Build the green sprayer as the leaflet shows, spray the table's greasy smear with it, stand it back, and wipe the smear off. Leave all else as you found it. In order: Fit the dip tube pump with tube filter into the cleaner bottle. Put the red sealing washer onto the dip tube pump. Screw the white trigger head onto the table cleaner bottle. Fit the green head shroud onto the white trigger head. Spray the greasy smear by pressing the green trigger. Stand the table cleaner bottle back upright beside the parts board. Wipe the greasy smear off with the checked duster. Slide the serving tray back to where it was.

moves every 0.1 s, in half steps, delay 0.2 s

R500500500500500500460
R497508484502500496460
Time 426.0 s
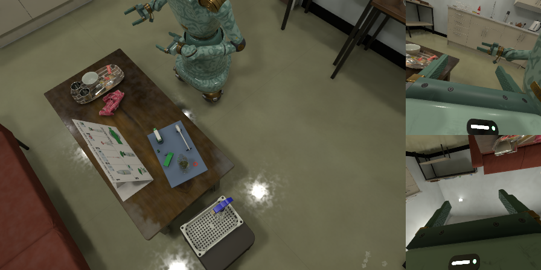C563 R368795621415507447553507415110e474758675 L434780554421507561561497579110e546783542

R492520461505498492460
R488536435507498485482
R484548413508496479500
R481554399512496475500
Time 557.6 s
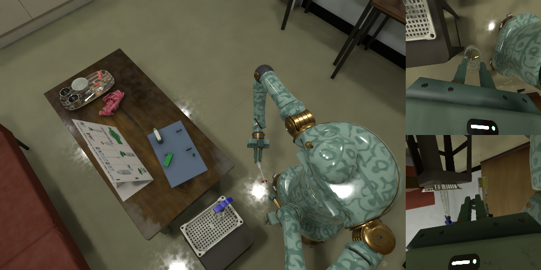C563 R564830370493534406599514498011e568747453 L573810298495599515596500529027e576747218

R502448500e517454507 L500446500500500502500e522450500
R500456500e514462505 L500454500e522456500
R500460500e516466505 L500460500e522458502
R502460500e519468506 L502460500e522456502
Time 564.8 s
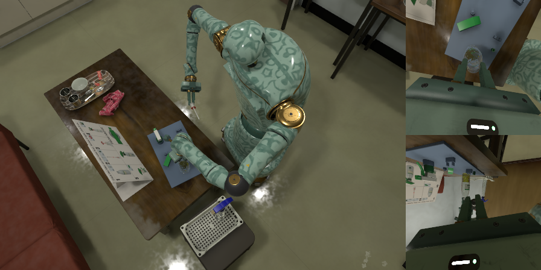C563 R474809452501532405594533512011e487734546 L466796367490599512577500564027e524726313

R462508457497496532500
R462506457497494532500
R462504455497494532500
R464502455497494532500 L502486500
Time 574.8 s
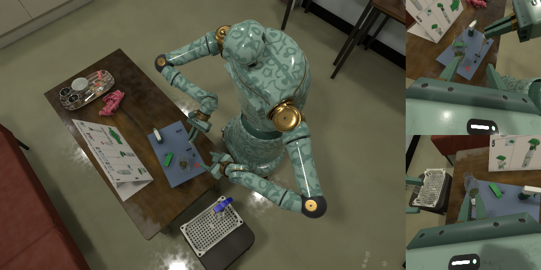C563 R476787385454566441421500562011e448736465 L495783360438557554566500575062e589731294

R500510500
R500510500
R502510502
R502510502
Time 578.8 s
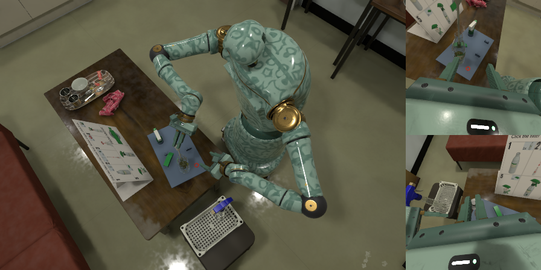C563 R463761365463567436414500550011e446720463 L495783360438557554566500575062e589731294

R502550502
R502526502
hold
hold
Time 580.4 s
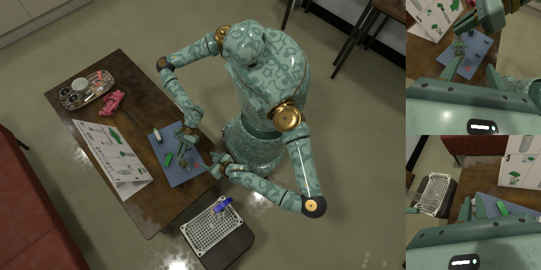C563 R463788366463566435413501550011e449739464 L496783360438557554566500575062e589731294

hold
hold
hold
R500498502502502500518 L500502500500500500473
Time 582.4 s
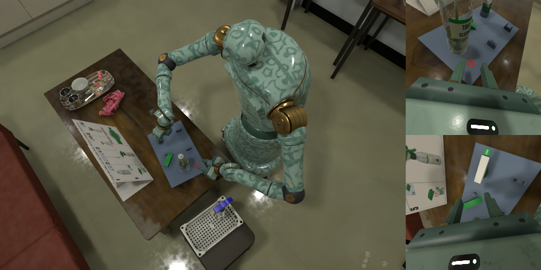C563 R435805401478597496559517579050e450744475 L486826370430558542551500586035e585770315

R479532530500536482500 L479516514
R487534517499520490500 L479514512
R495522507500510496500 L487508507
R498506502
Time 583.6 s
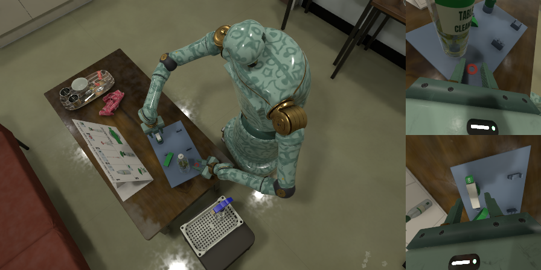C563 R427816411500600500589500545050e451747478 L480836373429557541550499586035e579777322

hold
hold
L502502500
L504500500
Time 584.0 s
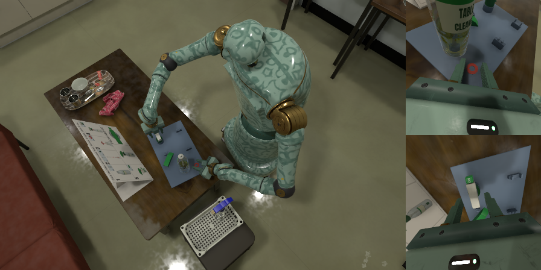C563 R427816411500600500589500545050e451747478 L480836373429557542551500586035e579777322

hold
hold
hold
L500500500500500500497
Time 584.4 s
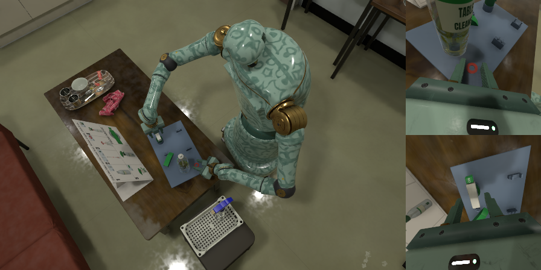C563 R427816411500600500589500545050e451747478 L480836373429557541550500586035e579777322

hold
L500500500500500500497
hold
L500500500500500500497
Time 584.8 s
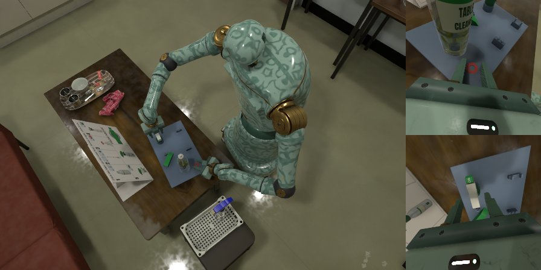C563 R427816411500600500589500545050e451747478 L480836373429557542550500586032e579777322

hold
L502500500500500498497
hold
L500500500500500500500
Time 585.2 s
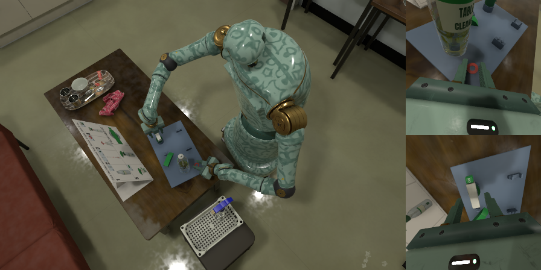C563 R427816411500600500589500545050e451747478 L480836373429557542550500586026e579777322

hold
hold
hold
L500498500
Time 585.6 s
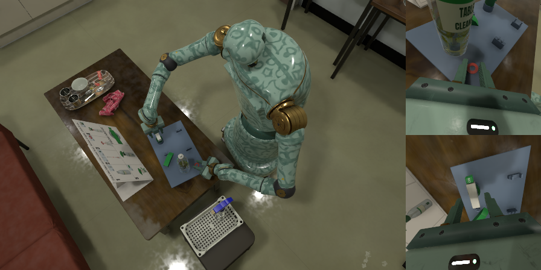C563 R427816411500600500589500545050e451747478 L480836373430558542550499586026e579777322

L500494500
L500490500
L500488502
L500488502
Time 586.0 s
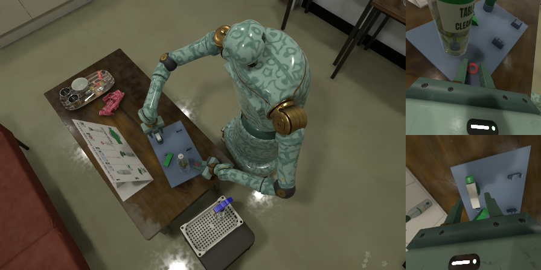C563 R427816411500600500589500545050e451747478 L480835373430558542550499586026e579776322

L500488502
hold
hold
hold
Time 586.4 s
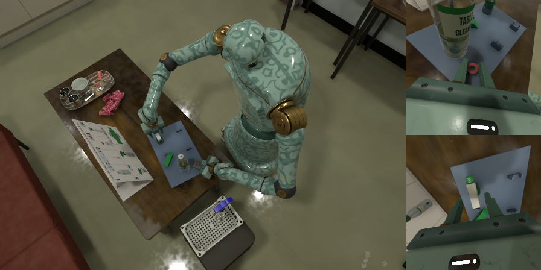C563 R427816411500600500589500545050e451747478 L480833373430558542550499586026e580776321

L502470500
L502440500
L502426500500502500500
L500424500e498476472
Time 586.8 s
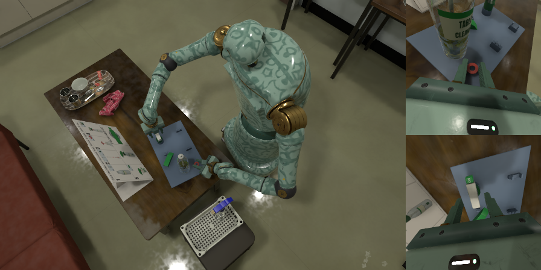C563 R427816411500600500589500545050e451747478 L480830373430558542550499586026e580776321

L500422502500502500500
L500422502500504500500
L500420500
L500420500
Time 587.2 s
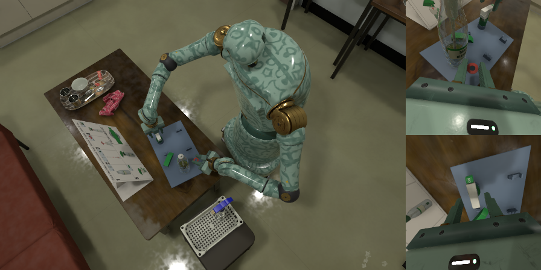C563 R427816411500600500589500545050e451747478 L480814373430558542551499586026e581771316

L498420498500502500500
L493424495
L487440487500504500500
L480454480
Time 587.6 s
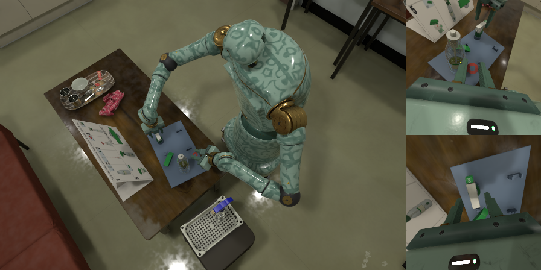C563 R427816411500600500589500545050e451747478 L480797373431558543553499585026e579766311

L476468474
L473480472
L473488470500502502500e485480487
L475492472
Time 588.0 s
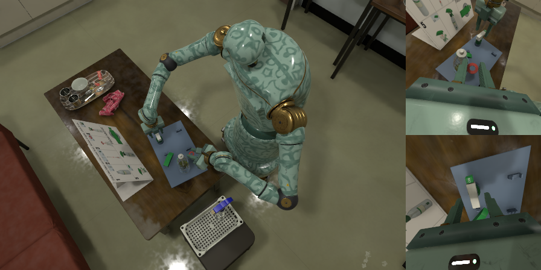C563 R427816411500600500589500545050e451747478 L476786369432558544554499584026e575761307

L485494485
L496496496
hold
hold
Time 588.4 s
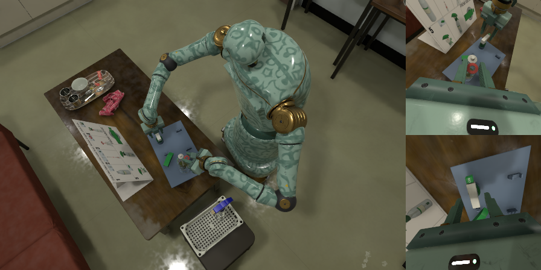C563 R427816411500600500589500545050e451747478 L471784363432557545555500584026e572758305

L491500507
L479500514
L476500518
L478500518
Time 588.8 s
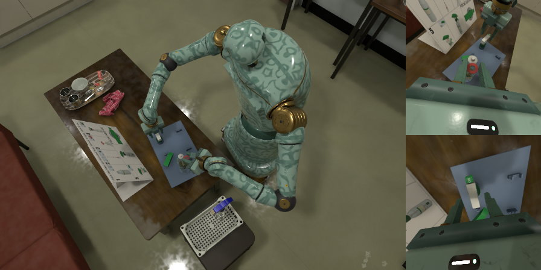C563 R427816411500600500589500545050e451747478 L470784364432557545555500584026e571758305

L481500514
L485502511
L491504507
L496504502
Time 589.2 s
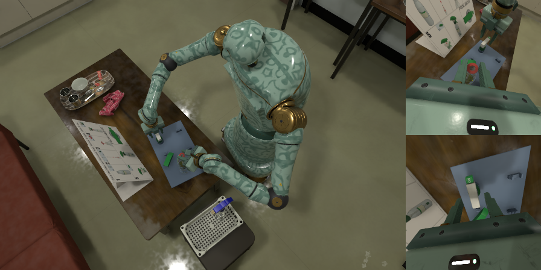C563 R427816411500600500589500545050e451747478 L465785367432557545555500584026e565761308

L500502502
hold
L502500500
hold
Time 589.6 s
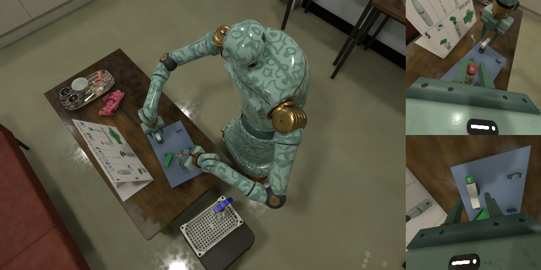C563 R427816411500600500589500545050e451747478 L463786368432557545555500584026e564762309

hold
hold
L500504500
L500508500
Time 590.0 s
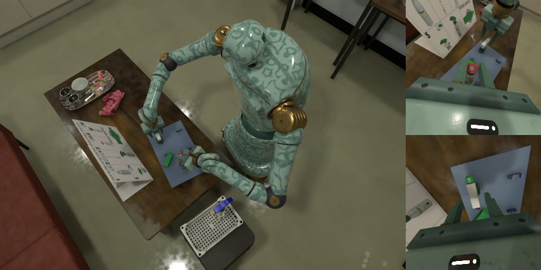C563 R427816411500600500589500545050e451747478 L463786368432557545555500584026e564762309

L500512502
L502512502
L502508502
L502502500500500500540
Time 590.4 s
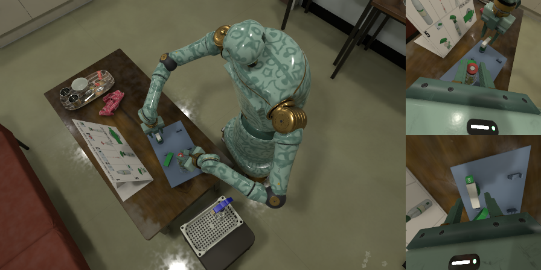C563 R427816411500600500589500545050e451747478 L463788368432557545555500584026e564763309

L500498500500500500540
L500498500500500500540
L502498502500500500523
hold
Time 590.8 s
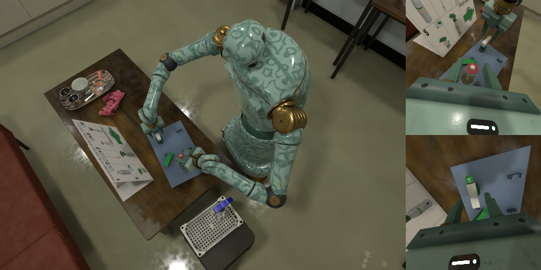C563 R427816411500600500589500545050e451747478 L463789368432557545555499584062e564763309

hold
L500500500
hold
hold
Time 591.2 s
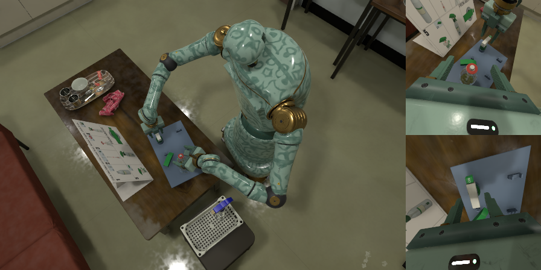C563 R427816411500600500589500545050e451747478 L464789368432557545555499584085e564763309

hold
R504518498 L500508500502502504507
R506536495 L498522502505504508500
R506544495 L498532500507504509500
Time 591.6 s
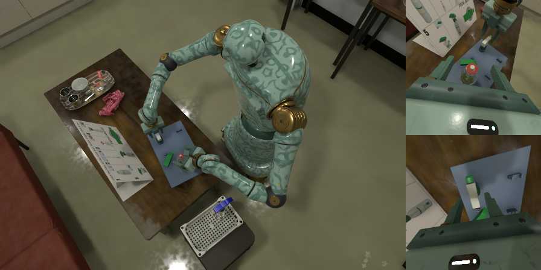C563 R427816411500600500589500545050e451747478 L463789368432557545555499584085e564763309

R502538500 L498534502509504513500
R502522502 L500538504511506513500
R500506500498500500460 L498538504511506513500
R500500500500500500460 L498538502509504515500
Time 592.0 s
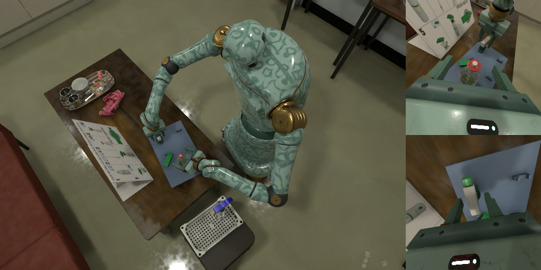C563 R428824410500600501589500545050e453751475 L463795369429550550557499582092e567766311

R500498502500500500460 L498540504509504515500
R500498502500500500481 L496540502509504513500
R500494500 L494540503509504511500
R504470498500496500500 L496538504509506513500
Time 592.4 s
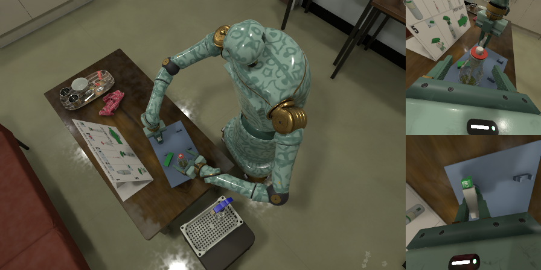C563 R428825410500600500589500545020e454752475 L462804370427538557561499579092e568768313

R509444493500490500500 L499534506509506513500
R528426475500470500500 L499530506509504513500
R547418460500448500500 L496526504507502511500
R560418449500434500500 L498522502505502508500
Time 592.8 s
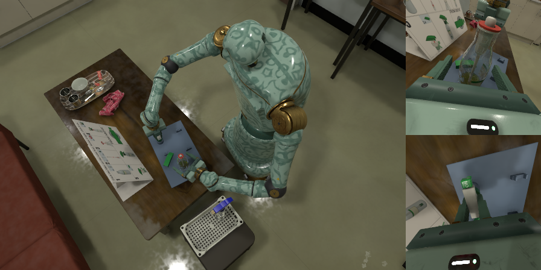C563 R429819409500600500588500548020e452749476 L461813370426527562564499577092e570778324

R563424444502428498500 L498516502503502506460
R565426444502426498500 L500508502500502504460
R567424444500426498500 L500502502500500500460
R567424444500428500500 L500498502500500500460
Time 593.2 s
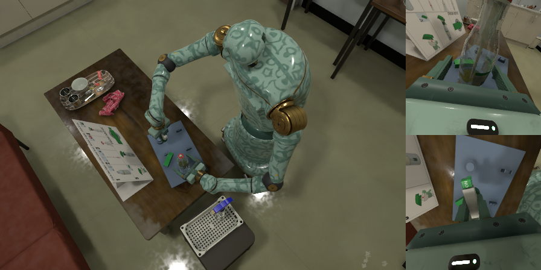C563 R440802399500600500557500582020e450742471 L461818371426519565566500575090e569783331

R565428444500430500500 L500498500500500500490
R556436449500438500500 L500498500500500500490
R546448454500450498500 L502498500500500500490
R532468457500470498500
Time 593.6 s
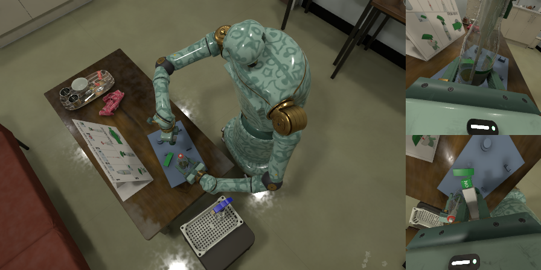C563 R455786387500600500506500600020e450735459 L461818371426518565566500575056e569783332

R519486462500486500500
R510494477
hold
hold
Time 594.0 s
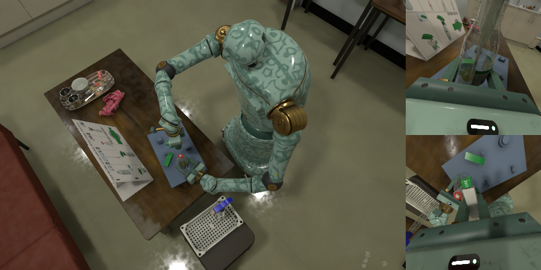C563 R462779378500600501480499598020e452731449 L461818371426518565566500575056e569783332

hold
R500500500
hold
hold
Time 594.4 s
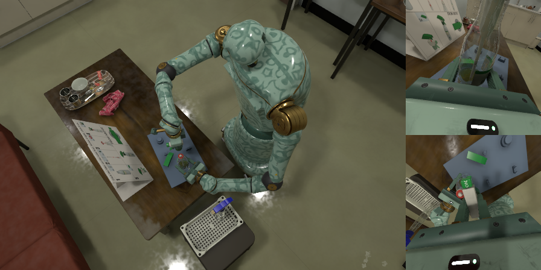C563 R462778377500600500480500598020e452731448 L461818371426518565566500575056e569783332

hold
R506500479
R512502459
R512504457 L500498500
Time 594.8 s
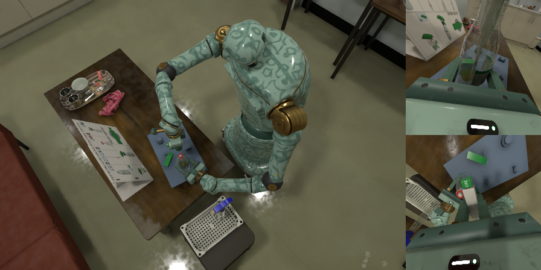C563 R462779376500600500480500598020e453731448 L461818371426518565566500575056e569783332

R509506467
R507510483
R503512494
R502514500
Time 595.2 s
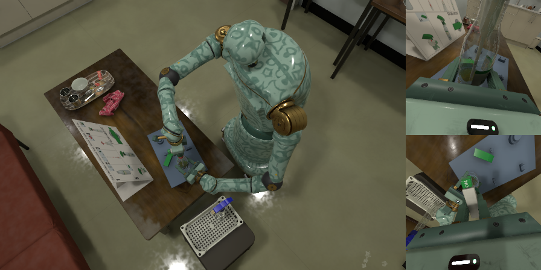C563 R464780368500600501480499598020e457731440 L461818371426518565566500575056e569783332

R502512500
R500510500
R500510502
hold
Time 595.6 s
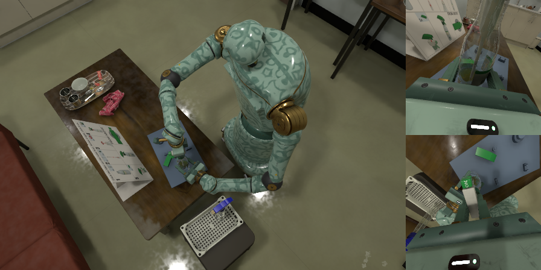C563 R465783367500600500480500598020e458733439 L461818371426518565566500575056e569783332

hold
hold
R502500500
R500504500
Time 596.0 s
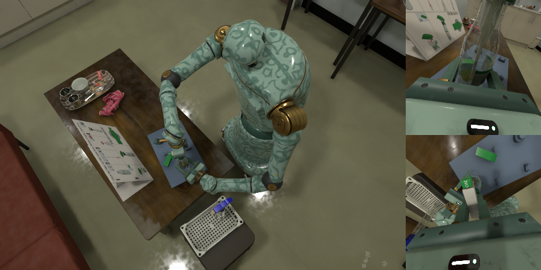C563 R465784367500600500480500598020e458734439 L461818371426518565566500575056e569783332

R500508500
R502506502
R502504502500524500500
R502504502500570500500
